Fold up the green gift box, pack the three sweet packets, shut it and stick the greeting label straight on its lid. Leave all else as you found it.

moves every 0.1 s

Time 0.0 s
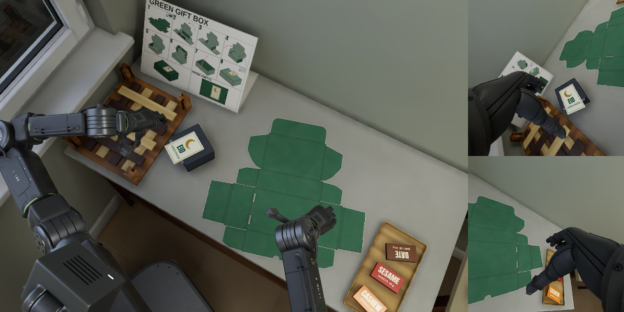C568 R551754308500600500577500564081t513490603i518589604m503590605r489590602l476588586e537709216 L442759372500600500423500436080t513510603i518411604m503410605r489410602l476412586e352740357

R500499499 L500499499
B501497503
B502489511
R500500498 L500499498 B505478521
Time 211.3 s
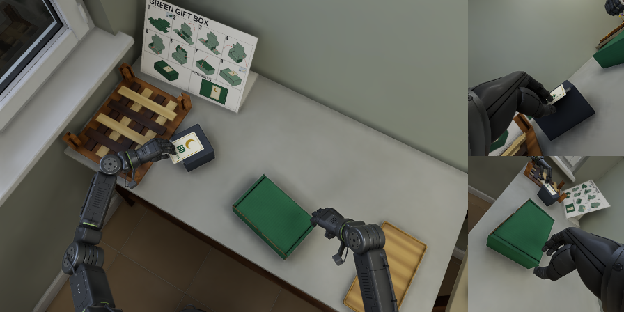C568 R566791311502600497435504576032t513517605i518562605m504562605r489563602l477564592e587757223 L449809378563572527437569464007t512472605i518454606m504451605r489453604l477455592e393795288

Lt501490497m500502499r501505498
Li500504498r500503499
hold
Lt501491497m500503499
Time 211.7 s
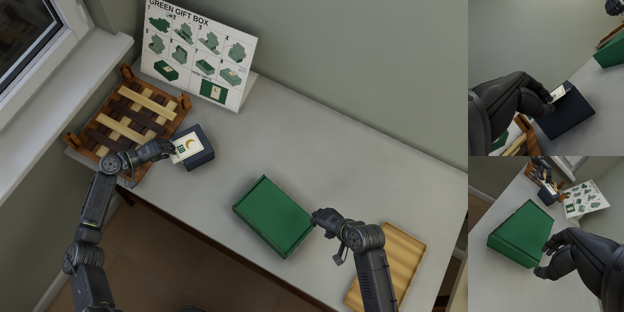C568 R566791311502600497435504576032t513517605i518562605m504562605r489563602l477564592e587757223 L449809378564572527437569464005t512470605i518454605m504451605r489453603l477456592e393795288

Lt501490497
Lt501489496i500506498m500504498r501504498l500501500
L501501500t501488496m500505498
L500497499t502487495i499507497e497495502
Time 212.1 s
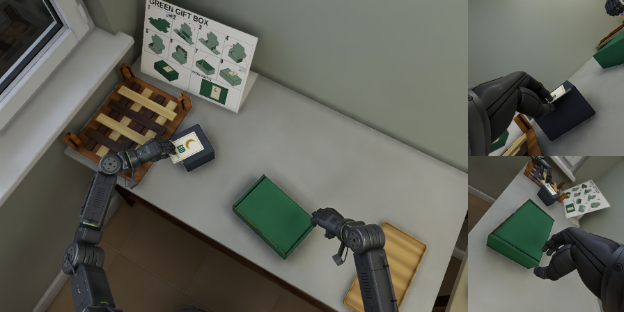C568 R566791311502600497435504576032t513517605i518562605m504562605r489563602l477564592e587757224 L449809378564572527437569464003t513468604i518454605m503451605r489453603l477457592e393795288

L500492499
L499487498i499508497m500506498
L498482498499499499500
L496477497501498495500
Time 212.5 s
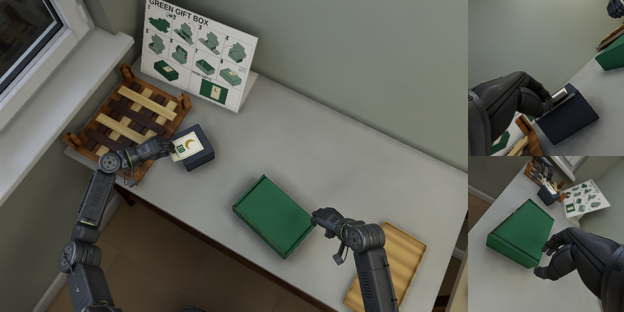C568 R566791311502600497435504576032t513517605i518562605m504562605r489563602l477564592e587757223 L449806378564572527437569464000t513464603i517455605m503454605r490455602l477457592e391793288

L495472496502498490500t501492497i500508496
L495465496503497484500i500508497
L498458495504496480500
L504454493505494478500
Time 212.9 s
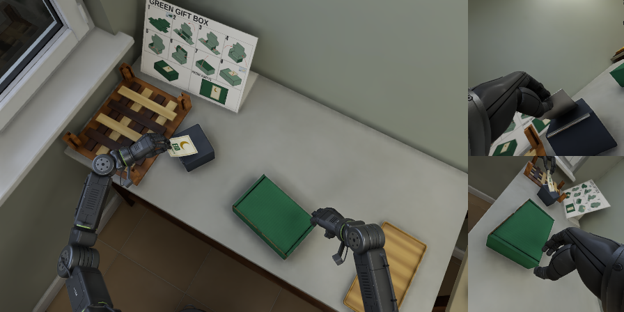C568 R566791311502600497435504576032t513517605i518562605m504562605r489563602l477564592e587757223 L448794377574559532451580464000t513464602i518456605m503454604r490457601l477457592e390795286

L516457489506494479500e506517489
L534466485505494485500
L543478483503495491500
L534488487502497495500
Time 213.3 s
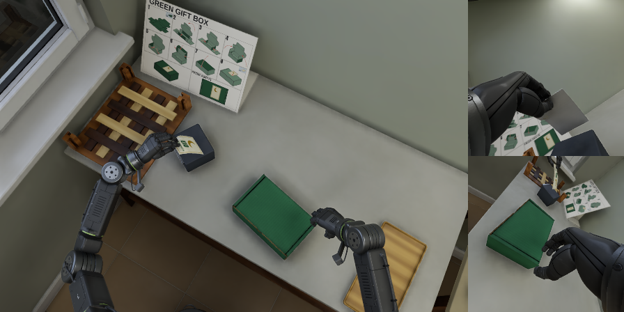C568 R566791311502600497435504576032t513517605i518562605m504562605r489563602l477564592e587757223 L458783374580546539467588465000t513464602i518456605m503454604r490457601l477457592e391800282

hold
L506498496
hold
L501499498t500493498i499509496m501503498r500499500
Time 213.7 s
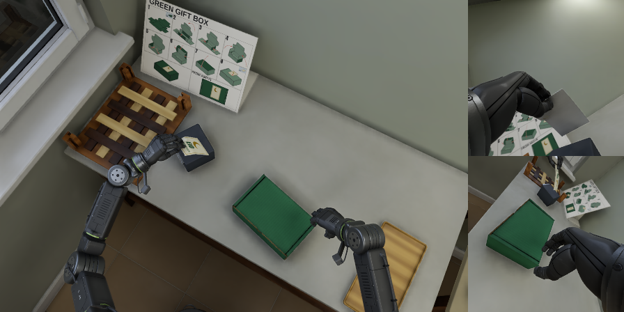C568 R566791311502600497435504576032t513517605i518562605m504562605r489563602l477564592e587757223 L461782373580544540469589466000t513464602i518456605m503454604r490457601l477457592e392801282

hold
Le497496502
Le492492502
hold
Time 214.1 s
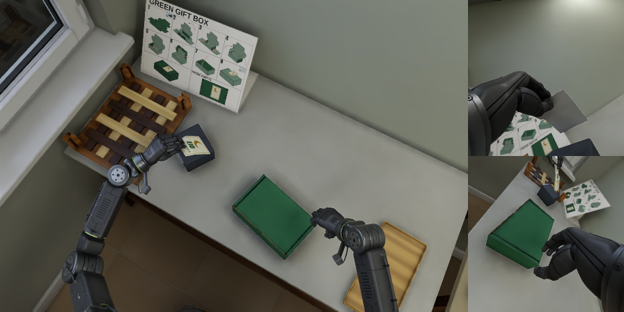C568 R566791311502600497435504576032t513517605i518562605m504562605r489563602l477564592e587757223 L461782373580544540469589466000t513464603i518456605m504454604r490456601l477457592e391800282

Le493492502
hold
hold
hold
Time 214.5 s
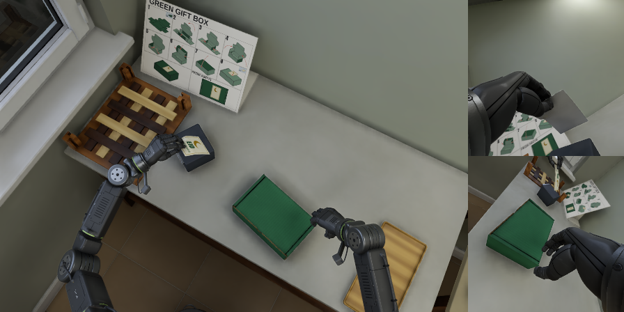C568 R566791311502600497435504576032t513517605i518562605m504562605r489563602l477564592e587757223 L461782373580544540469589466000t513464603i518456605m504454604r490456601l477457592e389798282

hold
L511499495500499501500
L523499490500498502500
L539499483500497502500
L551499477501497503500
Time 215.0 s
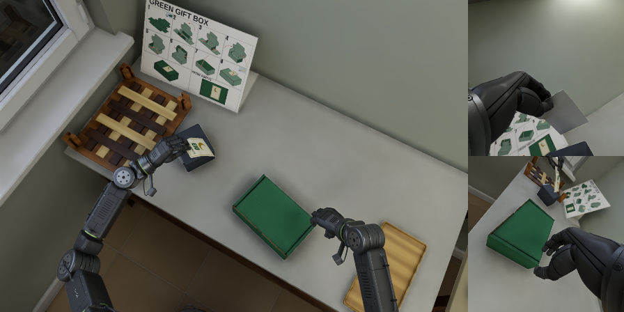C568 R566791311502600497435504576032t513517605i518562605m504562605r489563602l477564592e587757223 L467783371579545542468588465000t513464603i518456605m504454604r490456601l477457592e389798282

L558499473501496503500
L560499470501496503500
L560498466501496502500e496456530
L557499464501496502500e502452533
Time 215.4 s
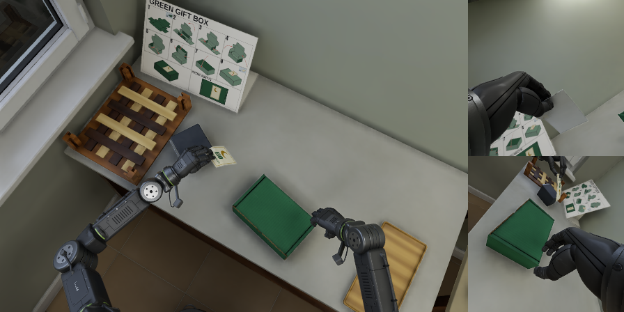C568 R566791311502600497435504576032t513517605i518562605m504562605r489563602l477564592e587757223 L486782362576547545467587465000t513464603i518456605m504454604r490456601l477457592e388791288

L554501463500496503500e512461531
L552502462500496504500e522476527
L551502460499496505500e530489523
L551501458500496505500
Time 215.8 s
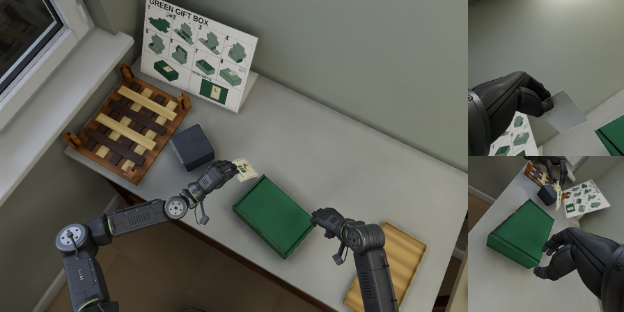C568 R566791311502600497435504576032t513517605i518562605m504562605r489563602l477564592e587757223 L502783352573548549466587464000t513464603i518456605m504454604r490456601l477457592e393781297

L550501455500496505500
L549500453500496504500
L548500451500496504500
L545500452500497504500
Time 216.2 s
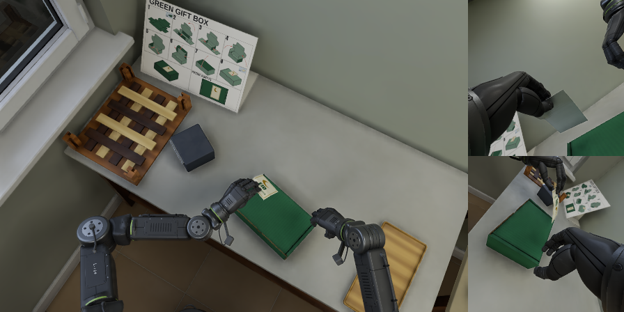C568 R566791311502600497435504576032t513517605i518562605m504562605r489563602l477564592e587757223 L520783336567552552464585461000t513464603i518456605m504454604r490456601l477457592e407783302

L537500458500497503500
L528499467500498502500
L516499479t501493498i498509496m500504498l500501500
hold
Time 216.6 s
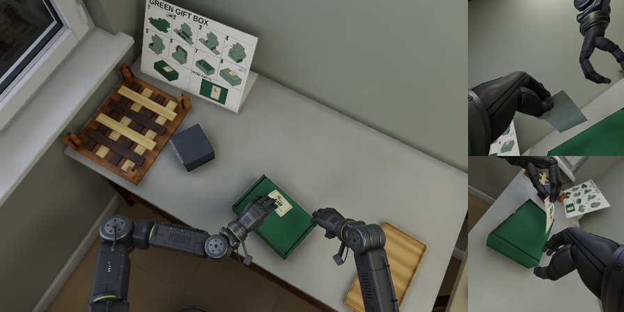C568 R566791311502600497435504576032t513517605i518562605m504562605r489563602l477564592e587757223 L531783325564554554463584460000t513464603i518456605m504454604r490456601l477457592e419787304

hold
hold
hold
hold
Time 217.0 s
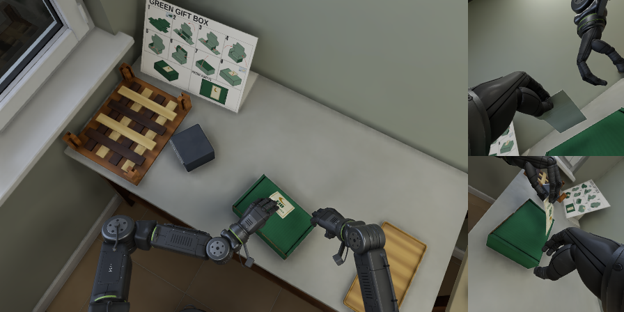C568 R566791311502600497435504576032t513517605i518562605m504562605r489563602l477564592e587757223 L532783324564554554462584460000t513464603i516456605m504455604r490456601l477458592e420787304

hold
L499499500
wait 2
L501505501500499499500
L502511501499497498500
L503515502498497498500
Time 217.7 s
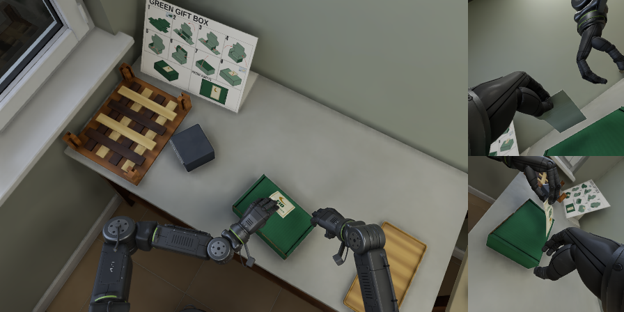C568 R566791311502600497435504576032t513517605i518562605m504562605r489563602l477564592e587757223 L532785325564554555464584459000t513464603i516456605m504455604r490456601l477458592e420788303

L503516501497497498500
L502514501498498498500
L501512499
L496514495
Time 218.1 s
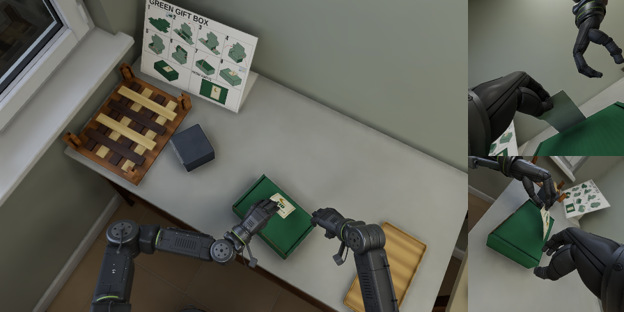C568 R566791311502600497435504576032t513517605i518562605m504562605r489563602l477564592e587757223 L533790325564554555467584457000t513464603i516456605m504455604r490456601l477458592e422791301

R498500500 L491516491
R491504507 L488520488
R482508516 L488522487
R476512523500499500500 L489524489
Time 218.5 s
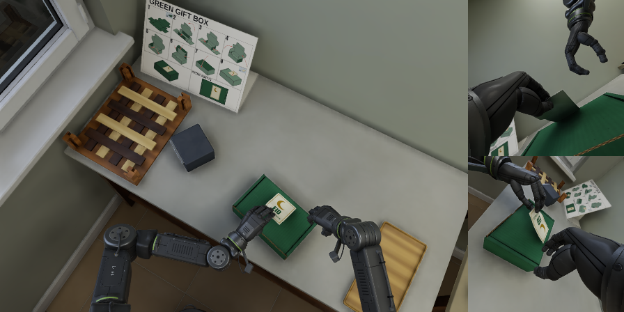C568 R564792313502600497435504576032t513517605i518562605m504562605r489563602l477564592e586757225 L530796322564554555467584457000t513464603i516456605m504455604r490456601l477458592e419794299

R473513526 L490524491
R472513526 L492523493
R473513524501499500500 L495520494
R481509517 L497513496
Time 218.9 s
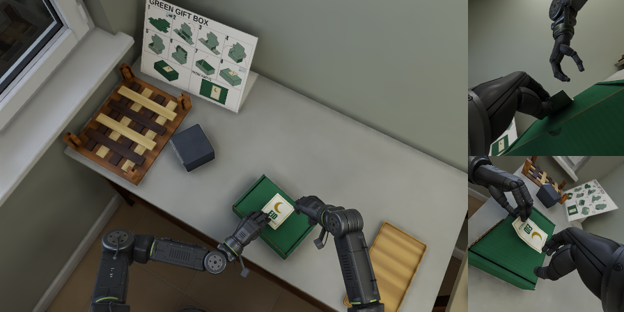C568 R556796322502600497434504575032t513517605i518562605m504562605r489563602l477564592e579759234 L527803320564554555467584457000t513464603i516456605m504455604r490456601l477458592e416798296

R489505509
L499502498
hold
hold
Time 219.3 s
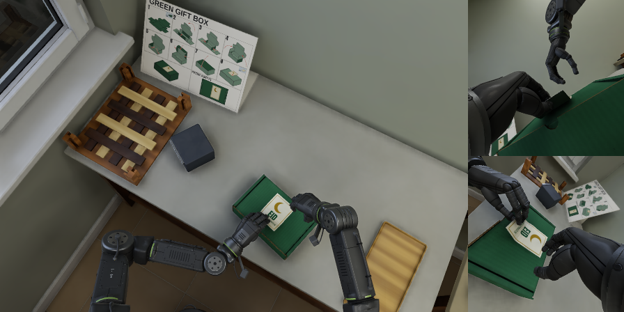C568 R553798324502600497434503575032t513517605i518562605m504562605r489563602l477564592e577760236 L527805319564554555467584457000t512464603i516456605m504455604r490456601l477458592e416799295

L500499499
R496501502 Lt502485493i500514494m500506497r500501500
R489504508 Lt504477488i500518491m500508496r500502499
R480509516
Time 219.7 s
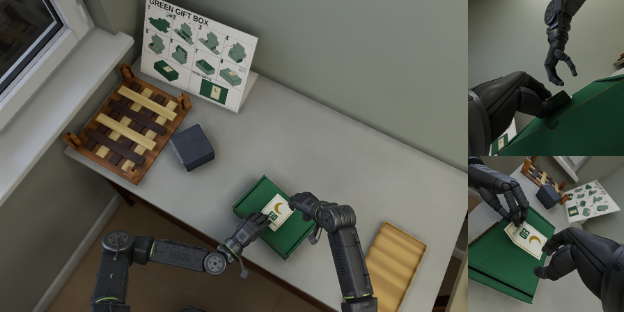C568 R551799326502600497434503575032t513517605i518562605m504562605r489563602l477564592e576760237 L527805319564554555467584457000t513464603i519457605m504455604r490457601l477458592e416799295

R470514523 Lt503477488m500508496
R469518524 Lt503477488i498518490l500501500
R475520520
R484520512e482506513
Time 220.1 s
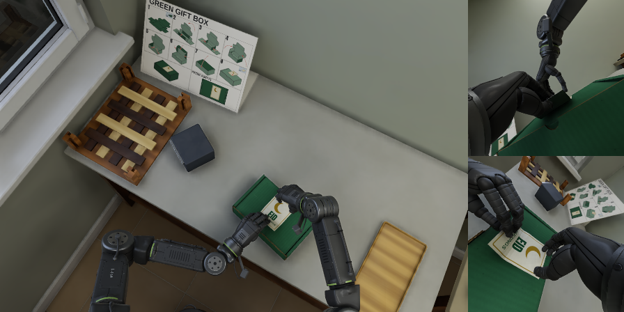C568 R542805333502600497434504575032t513517605i518562605m504562605r489563602l477564592e568762245 L527805319564554555467584457000t513464603i517457605m504455604r490457601l477458592e416799295

R492518505
R497513501 Lt502488495i499510496m500504498r500501500
R499508499 Lt501500500i501500500m500501500r500501500
Lt500501500i500499500m500499500r500499500l500499500
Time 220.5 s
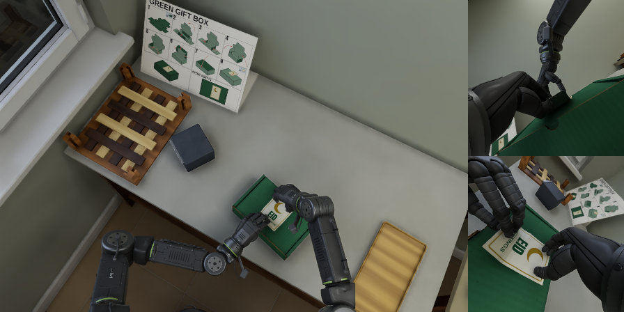C568 R541808334502600498434503575031t513517605i518561605m504561605r489563602l477564592e565763246 L527805319564554555467584457000t513464603i517456605m504455604r490457601l477459592e416799295

Ri500501501 Lt500502500i501498500m500498500r500498500l500497500
Rm500501501 Lt500502500i500498500m500497500r500497500l500497500
Ri500502501 Lt500503500i500497500m500497500r500496500l500496500
R501505498499500499500i500503501 Lt500507500i500494500m500496500r500494501l500493500
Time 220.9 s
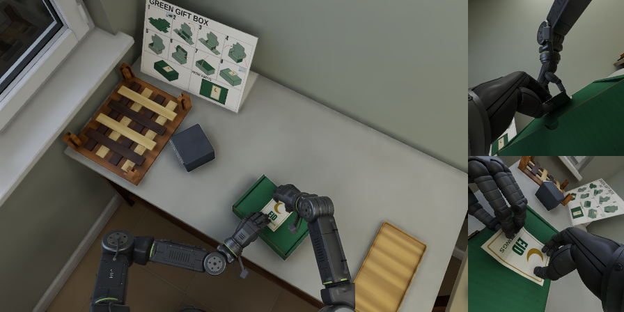C568 R541808334501600498434502575030t513517605i517560605m503560604r489563602l477564592e565763246 L527805319564554555467584457001t512467603i517453605m504452604r490454601l477455592e416799295

Rm500502502 Lt500508501m500496501r500494501l500490500
Lt500508501i500496500l500493500
Ri501504501m500503502 Lt501506501l500495500
Lm499499500r500499500
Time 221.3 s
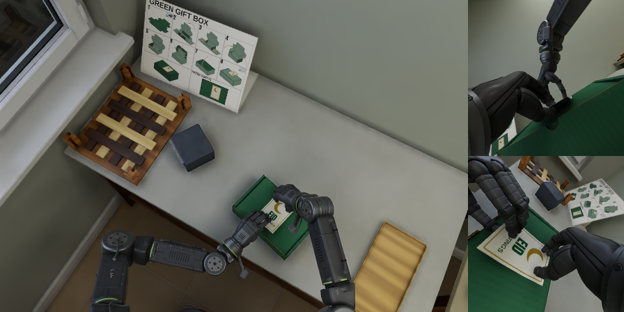C568 R541808334502600498434502575031t513517605i517560605m503561605r489563602l477564592e565763246 L527805319564554555467584457016t512476604i517448605m504448605r490448602l477446592e416799295

hold
Ri501505501 Lr500499500
Rm500504502 Lt501500500
Lt501499500
